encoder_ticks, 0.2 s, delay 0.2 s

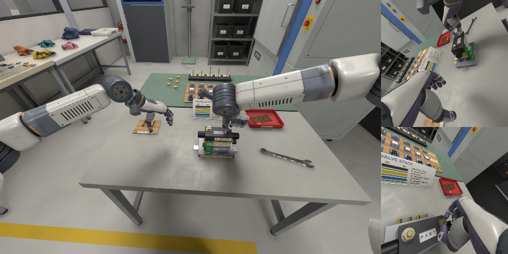R joints 116 31 -121 110 74 -87 126, 549 -181 124, 1 0 -100, 66 -75 0, 5, tips 17 32 106, 18 60 108, 6 45 63, -10 43 56, -22 41 51. L joints 82 43 -78 97 91 -60 -9, 576 103 130, 0 0 -100, -49 87 -1, 71, tips 15 -4 125, 21 -89 126, 4 -89 126, -12 -90 122, -28 -92 108. Torso joints 555. Base. Head -2 43. Camera 132 -3 532, 73 -3 -68, -4 -100 0
3366,2399,667,3295,2888,1058,3478,5,17,32,106,18,60,108,6,45,63,-10,43,56,-22,41,51,2985,2537,1159,3148,3080,1361,1945,71,15,-4,125,21,-89,126,4,-89,126,-12,-90,122,-28,-92,108,555,0,0,2048,2020,2537

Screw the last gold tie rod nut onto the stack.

3312,2274,680,3052,3160,870,3844,0,18,37,104,19,54,105,6,45,63,-11,43,56,-21,41,51,2984,2536,1159,3146,3079,1362,1945,71,15,-3,125,21,-89,126,4,-90,126,-12,-90,122,-28,-92,108,556,0,0,2048,2020,2537
